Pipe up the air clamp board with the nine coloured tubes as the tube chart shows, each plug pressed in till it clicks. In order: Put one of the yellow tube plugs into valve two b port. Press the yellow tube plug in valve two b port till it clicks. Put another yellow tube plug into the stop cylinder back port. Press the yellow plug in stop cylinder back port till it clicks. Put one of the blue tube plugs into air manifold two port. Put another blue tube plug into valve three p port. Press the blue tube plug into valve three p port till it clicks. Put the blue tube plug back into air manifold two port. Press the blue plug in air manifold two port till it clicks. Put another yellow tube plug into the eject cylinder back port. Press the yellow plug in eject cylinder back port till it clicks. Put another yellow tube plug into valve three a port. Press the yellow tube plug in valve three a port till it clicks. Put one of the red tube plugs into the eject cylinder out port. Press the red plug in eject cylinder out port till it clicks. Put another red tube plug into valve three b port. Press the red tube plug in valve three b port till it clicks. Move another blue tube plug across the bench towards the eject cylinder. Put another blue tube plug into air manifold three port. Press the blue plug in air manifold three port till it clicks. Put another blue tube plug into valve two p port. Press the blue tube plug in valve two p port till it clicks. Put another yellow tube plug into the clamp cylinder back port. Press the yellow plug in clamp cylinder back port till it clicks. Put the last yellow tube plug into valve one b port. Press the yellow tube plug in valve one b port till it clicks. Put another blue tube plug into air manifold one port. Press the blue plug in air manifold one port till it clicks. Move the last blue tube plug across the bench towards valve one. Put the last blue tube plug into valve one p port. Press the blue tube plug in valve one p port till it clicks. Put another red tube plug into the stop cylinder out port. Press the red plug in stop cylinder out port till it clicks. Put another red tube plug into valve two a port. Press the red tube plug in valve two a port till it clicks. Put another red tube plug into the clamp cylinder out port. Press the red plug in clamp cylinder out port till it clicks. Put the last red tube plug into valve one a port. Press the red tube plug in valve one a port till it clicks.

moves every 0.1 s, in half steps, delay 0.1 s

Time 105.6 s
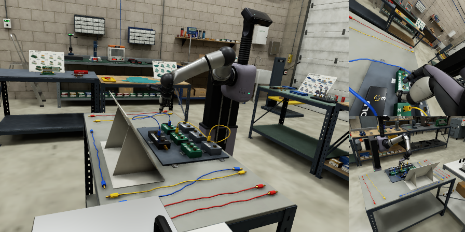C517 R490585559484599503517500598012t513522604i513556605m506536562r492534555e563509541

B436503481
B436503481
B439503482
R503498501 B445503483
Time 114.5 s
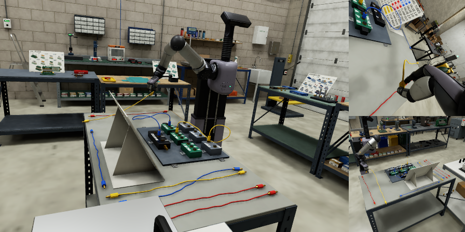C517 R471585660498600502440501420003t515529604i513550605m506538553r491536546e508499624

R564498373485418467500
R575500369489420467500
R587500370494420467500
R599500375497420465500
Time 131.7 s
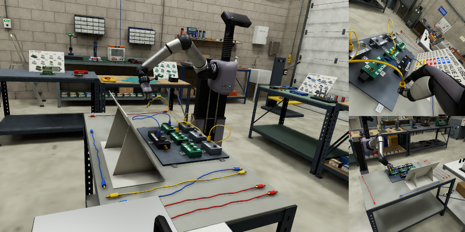C517 R475585589517598506533501406002t513529604i513551605m506538553r492536547e516498615

R611510436532440449500
R616520432534438453500e495580453
R608536438531444461500e499590451
R587554451525456471500e499596455
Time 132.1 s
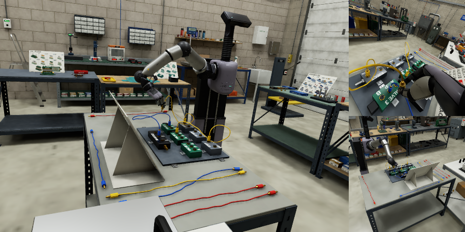C517 R494586579539586534564501423002t513529604i513551605m506538553r492536547e515509608

R558562469517470482500e502588465
R533558485
R513542495
R505526502
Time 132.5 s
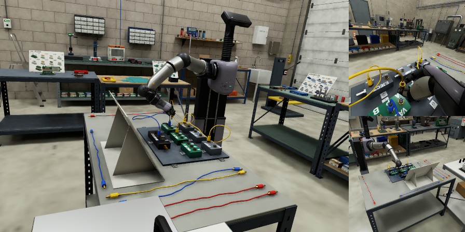C517 R506595573540575553579501439002t513529604i513551605m506538553r492536547e516523601

R503512501
R503504501
hold
hold
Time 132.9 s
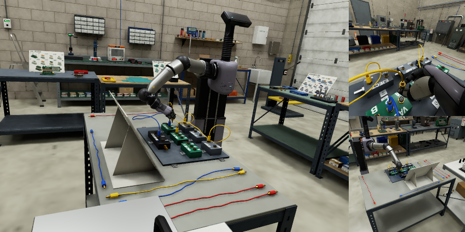C517 R506599573541574553579500439002t513529604i513551605m506538553r492536547e515526601

hold
hold
hold
R502498504
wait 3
R501506502503500501500
R500514500505500502500
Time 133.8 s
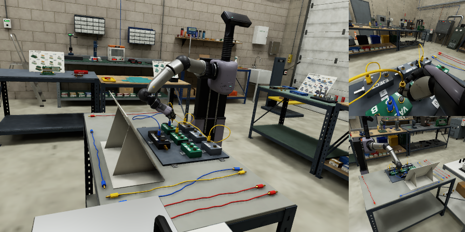C517 R506599573541575553579500439002t513529604i513551605m506538553r492536547e515526601

R500524500
R500530500
R501528502
R503524501
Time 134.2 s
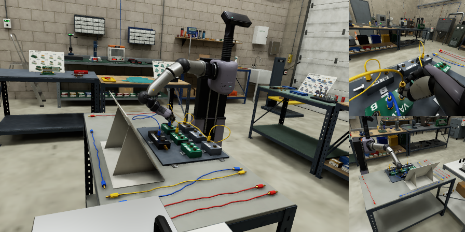C517 R506603573540573555579502439002t513529604i513551605m506538553r492536547e515529600

R503518501
R503514501
R501508502497500504500
R502504504492500506500
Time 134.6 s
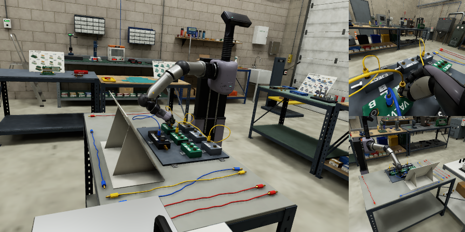C517 R506606573540574555579502439002t513529604i513551605m506538553r492536547e515533600

R505502504479500516500
R506498506467500527500
R506496508457498534500e520402512
R505496509453498539500e520398521
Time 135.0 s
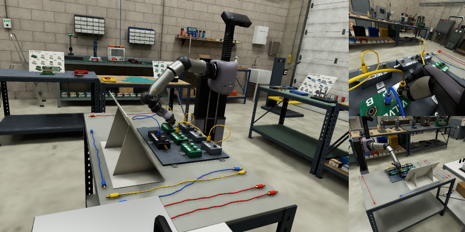C517 R506607573533584544579502439002t514529604i513550605m506538553r492536547e517526600

R506498511451498540500e517406527
R505498509454498538500e514416531
R504498507467500527500
R503500505483500516500
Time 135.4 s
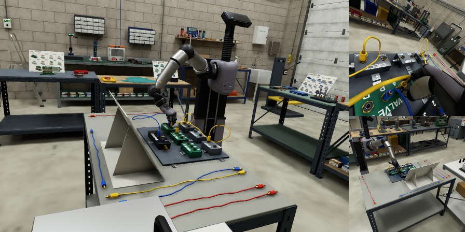C517 R507607573513597519579502439003t514529604i513550605m506538553r492536547e520510604

Rt499514495i502488496
hold
hold
hold
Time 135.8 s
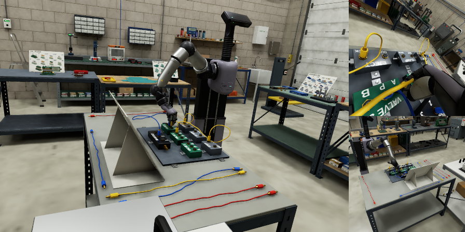C517 R507607573508599515579503439002t513529604i513551605m506538553r492536547e520506606

hold
hold
hold
R500502500t501520492i503482493
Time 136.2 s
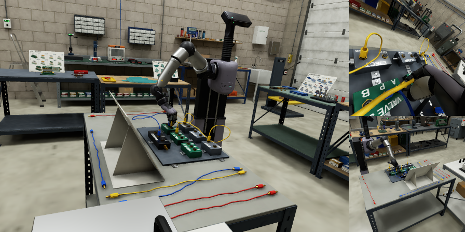C517 R507607573508599515579503439002t513529604i513551605m506538553r492536547e520506606

R500508500t502523489i504478490
R500514500t502524489
R500516500i504477490
R500516500t503523490
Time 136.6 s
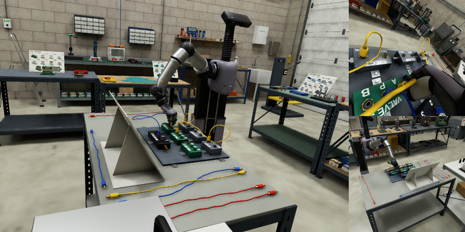C517 R506608573508599515579503439001t512531604i514551605m506538553r492536547e520507605

hold
R501508502500500500500
R501508502
hold
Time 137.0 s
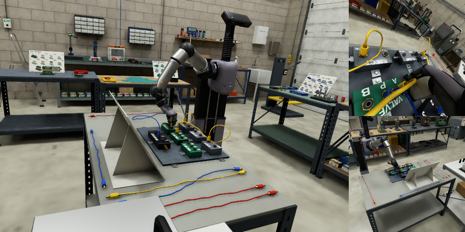C517 R507609573508599515579502439001t511531604i515551605m506538553r492536547e520508605

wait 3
R501502502t504521491i502479490m500500501r500500501
R504498503t502509496i500489496m500499504r500499504
R504496503t501496500i499502500m500500505r500499506
Rt501491501i498506501m500498507r500500506
R501490502t501491501i498507501m499499506r500499505
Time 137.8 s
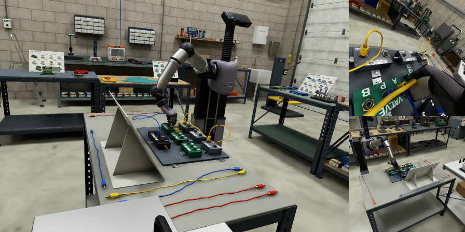C517 R507609573509599515579502439003t511529604i514551605m506537556r492535550e520508605

R501482502499500498500t501493501i498507500r500499504
R500476500t500497500i499502500r500499502
R502476499498500496500t501500500m500500501
R502480499t500501500i500499500
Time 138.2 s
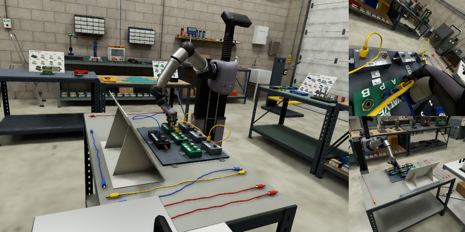C517 R507607573509599515579502439014t512521605i512558606m505536562r492534555e520506606

R503486501
hold
hold
hold
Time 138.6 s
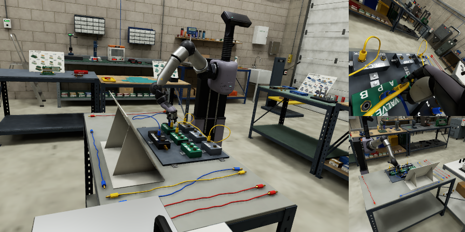C517 R507604573510598514579500439013t513521605i512557606m505536562r492534555e521505606

R501498502
hold
hold
hold
hold
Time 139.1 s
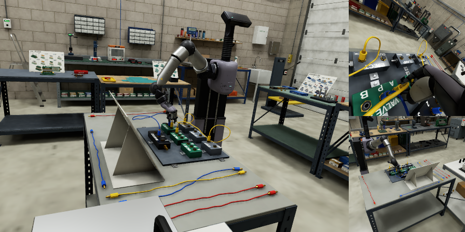C517 R507604573510598514579500439013t513522605i512557606m505536562r492534555e521505606

R503498501498500501500t500506500i501494500
hold
Ri501494500
R503498501498500501500t500506500i500494500
Rt500504499i500495499
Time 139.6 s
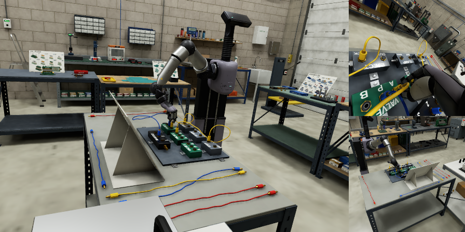C517 R507604573510599513579500439004t513527605i513552606m505536562r492534555e521505606

Rt501511496i502488496m500500498r500500498
R501504502t500501500i500499500m500501500r500499500
R501512502i500499500
R502524504t501507498i501492497m500501500r500500499
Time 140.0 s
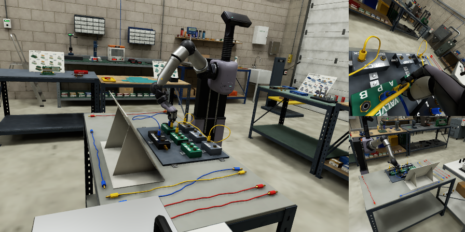C517 R507604573510599513579500439000t513531604i514548605m505537561r492533555e521504607

R500532504t502516494i503484493m500500497r500500498
R499536507t502515494
R499536507501500502500t501514495i502488495r500500498
Ri501488495m500500497r500500498
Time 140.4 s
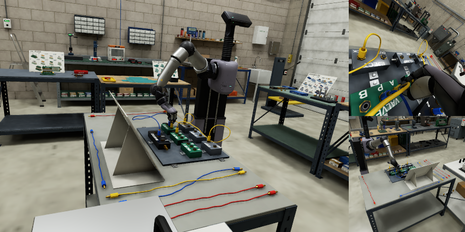C517 R507606573510599511579499439000t514533604i515545604m505537559r492533553e520506606

R500532509t500515494i501485494r500500498
R498518505t501516493i502484493m500500497r500500498e493506504
R500504504t501516494i502485493r500500498
R501502506t500514494i499487494m500500498r500500498
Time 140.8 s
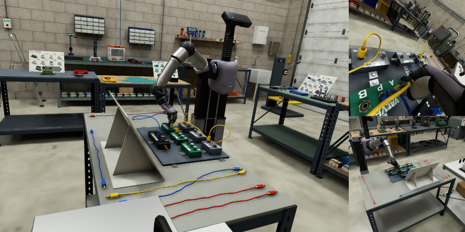C517 R507606573509599511579499439000t514533604i517544604m505537556r492533551e520506606

R499502503t501513495i500488494m500500498r500500498
R498502501t502511496i502489496m500500498r500501498
Rt501509497i500491496m500501498
Rt502508498i501491497
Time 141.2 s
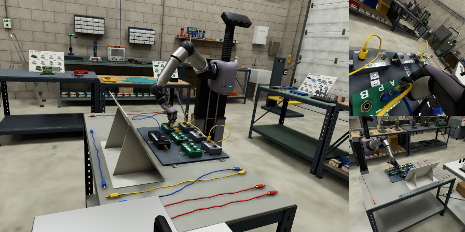C517 R507605573510599512579500439000t511532604i514546605m505537554r492534548e520505607

Rt502507498i501492497r500501499
Ri500493498
R501502502t501505498i500495498m500500501r500501500
R504500503t501500499i499501499m500500503r500500503
R504498503t501493500i499507500m500498506r500498505
R504498503498500501500t501492501i499510501m500497506r500498506
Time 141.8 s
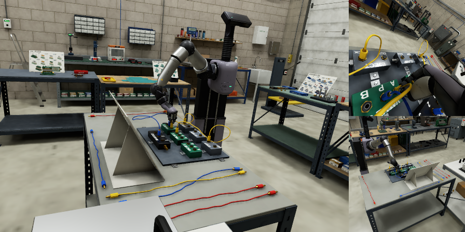C517 R507605573509599512579500439000t511530604i514547605m505538555r492535549e520505607

R497488495t501491501i499510501m500499506r500499505
R486470482t501495500i500505500r500500504
R477440474502508499500m500501503
R473408471505524497500
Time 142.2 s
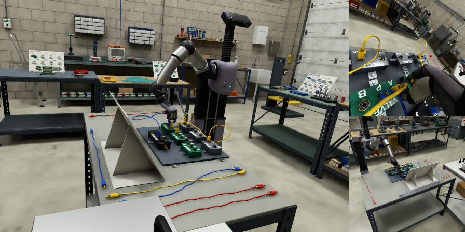C517 R506603572509599512579500439012t513522604i513556605m505536561r492533555e520504607

R477398499508544494500e520444530
R481410549508564489500
R482438594507578487500
R478466616507584487500
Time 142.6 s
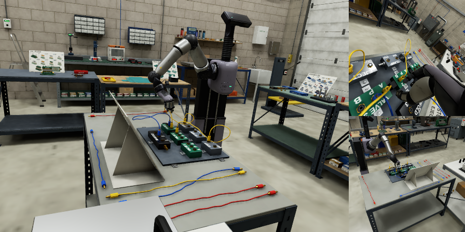C517 R502587573517598512560500420012t513522604i513556605m505536562r492533556e524496611

R470486613506586490500e513458538
R458494604503588494500
R442498595501588497500e494478535
R428498590501588502500e484482538
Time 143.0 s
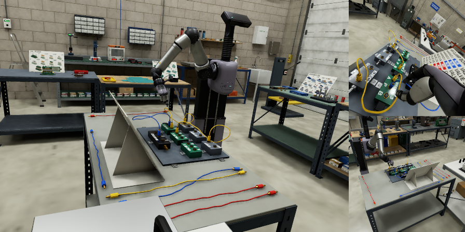C517 R496584592526596503513500401012t513522604i513556605m505536562r492533556e526487619

R417500592502586504500e482488534
R411500593504586507500e485492524
R414500593506586511500e492496515
R422498596508586514500e499496507
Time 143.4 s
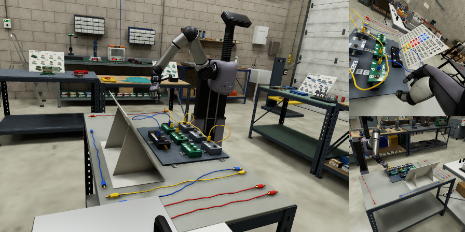C517 R482585607523597491462500407012t513522604i513556605m505536562r492533556e523485625

R434498597513586516500e510496497
R445498597516586517500
R458498591520584516500
R472498583525584516500
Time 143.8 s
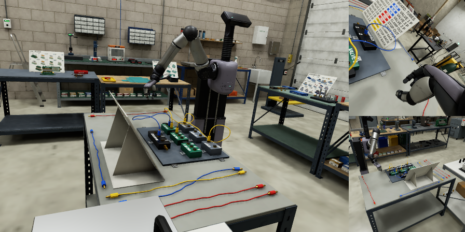C517 R469585623509599490422501437012t513522604i513556605m505536562r492533556e524484626

R483498575530582514500
R493498567532580510500
R498498564536580508500
R503500566539580504500
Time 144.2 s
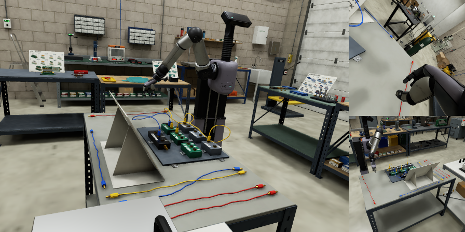C517 R466585636500600504402501481012t513522604i513556605m505536562r492533556e531486618

R507502573540578499500
R510504583542576494500
R518510597544576488500
R526518613545574483500
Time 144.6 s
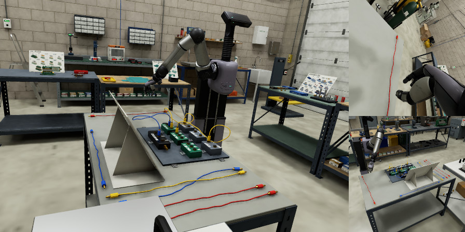C517 R467585650508596526404501527012t513522604i513556605m505536562r492533556e533487616

R541528621543572479500
R561538624541568474500e413544515
R583546619537562471500e414552514
R604554610531556470500e418560512
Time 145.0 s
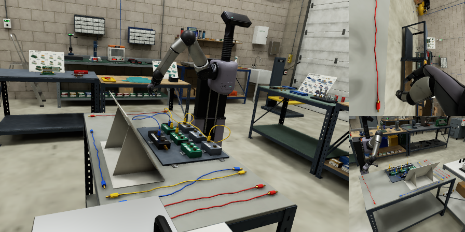C517 R475590670534585540423501564012t513522604i513556605m505536562r492533556e521491618

R603562595526550473500e421570513
R583566576523542474500e417578524
R553566558516534478500e424576527
R526556541509522484500e439566526
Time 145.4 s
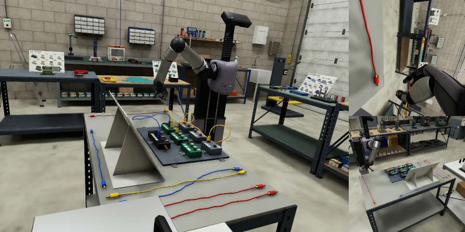C517 R491600686558572538445500583012t513522604i513556605m505536562r492533556e507502621

R510540527506512490500e460548519
R503524514503506496500
R503512505
hold
